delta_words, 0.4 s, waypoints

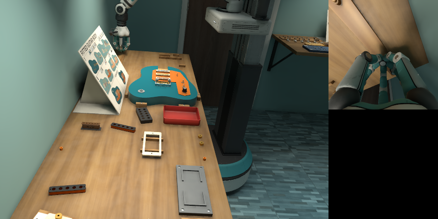R -238 558 1769, -1 100 0, -4 0 100, 13, tips 0 -14 146, 12 -4 146, 8 11 146, -8 13 146, -15 -4 146. Base. Camera 600, 4 49 87, 100 -7 0

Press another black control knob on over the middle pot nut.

R right 38 up 56 near 56 tipaway 0 close 13t500512493i484505490m490485489r509486490l518505489 B500500500
